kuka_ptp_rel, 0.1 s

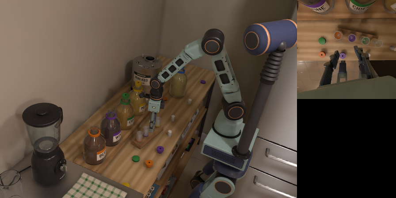R joints -27 22 -15 125 11 34 -13, 406 93 148, 0 0 -100, 30 -95 0, 60. Torso joints 404. Base. Camera -106 1317 1219, 34 -75 -56, -88 -47 9

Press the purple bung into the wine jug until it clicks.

PTP_REL {A1 -0.69, A2 0.38, A3 1.20, A4 3.07, A5 0.43, A6 -3.78, A7 -0.22}
